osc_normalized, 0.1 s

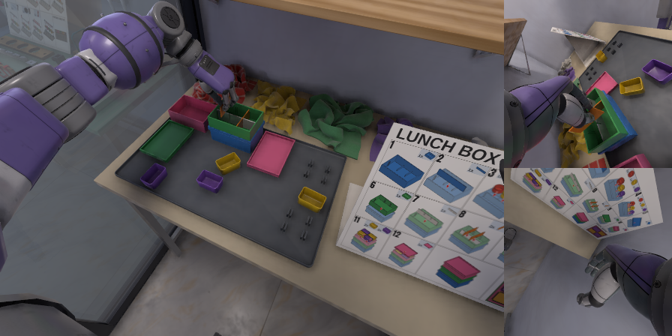R 261 -272 281, -79 -26 -55, 60 -48 -64, 46, tips 15 16 124, 21 78 125, 4 78 125, -12 79 122. L 579 311 144, 26 -1 -97, 4 100 0, 0, tips 15 -41 124, 23 -54 125, 6 -53 125, -10 -42 56. Base. Head 24 54. Camera 135 30 566, 54 24 -81, 41 -91 0

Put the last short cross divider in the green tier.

[0.000, 0.000, 0.000, 0.000, 0.000, 0.000, 0.04, 0.000, 0.000, 0.000, 0.000, 0.000, 0.000, 0.000, 0.000, 0.000, 0.000, 0.000, 0.000, 0.002, 0.002, -0.010, -0.040, 0.036, -0.014, 1.00, 0.000, 0.000, 0.000, 0.000, 0.000, 0.000, 0.000, 0.000, 0.000, 0.000, 0.000, 0.000, 0.000, 0.000, 0.000, 0.000, 0.000]
